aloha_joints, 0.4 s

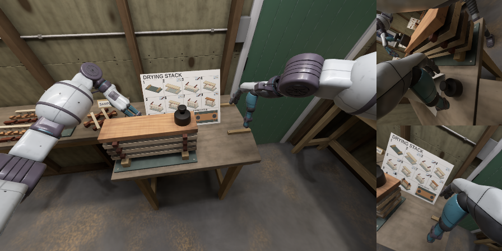R joints 128 75 -111 130 60 -56 66, 608 -270 1079, 2 16 -99, 100 4 3, 119, tips 21 -14 152, 30 128 154, 6 130 155. L joints 73 34 -38 70 94 -100 -114, 783 235 953, 26 -25 -93, 68 73 0, 92, tips 22 -1 154, 30 -113 155, 6 -114 155. Torso joints 499. Base. Camera 183 -9 1468, 68 -7 -72, -11 -99 0
[1.282, 0.596, -0.656, 1.230, 1.636, -1.753, -1.981, 0.78, 0.022, -0.001, 0.154, 0.030, -0.113, 0.155, 0.006, -0.114, 0.155, 2.227, 1.311, -1.943, 2.273, 1.051, -0.971, 1.148, 1.00, 0.021, -0.014, 0.152, 0.030, 0.128, 0.154, 0.006, 0.130, 0.155, 0.499, 0.000, 0.000, 0.000]

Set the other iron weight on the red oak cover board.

[1.238, 0.584, -0.673, 1.187, 1.606, -1.706, -2.050, 0.73, 0.022, -0.005, 0.154, 0.030, -0.109, 0.155, 0.006, -0.109, 0.155, 2.229, 1.313, -1.942, 2.274, 1.052, -0.972, 1.147, 1.00, 0.021, -0.013, 0.152, 0.030, 0.130, 0.154, 0.006, 0.130, 0.155, 0.499, 0.000, 0.000, 0.000]
